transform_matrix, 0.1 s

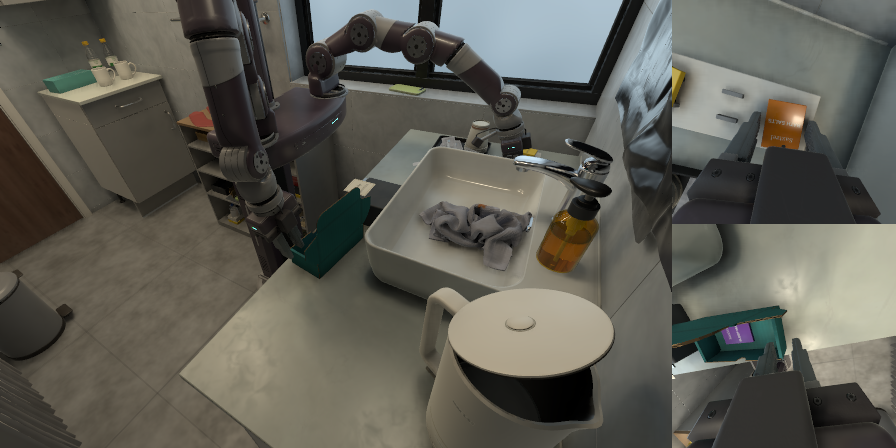R 304 -381 88, 13 16 -98, -13 -98 -18, 24. L 681 225 29, 36 5 -93, 12 -99 -1, 64. Base. Camera 667 -736 559, -43 63 -64, 86 51 -7
right matrix: 0.983 -0.133 0.128 0.304 -0.152 -0.975 0.159 -0.381 0.103 -0.176 -0.979 0.088; gripper: 0.024
left matrix: 0.924 0.119 0.363 0.681 0.109 -0.993 0.049 0.225 0.366 -0.006 -0.930 0.029; gripper: 0.064
base: 0.000 0.000 0.000

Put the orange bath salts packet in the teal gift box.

right matrix: 0.983 -0.132 0.127 0.304 -0.152 -0.976 0.159 -0.381 0.103 -0.176 -0.979 0.088
left matrix: 0.924 0.119 0.363 0.681 0.108 -0.993 0.051 0.225 0.366 -0.008 -0.931 0.029; gripper: 0.061
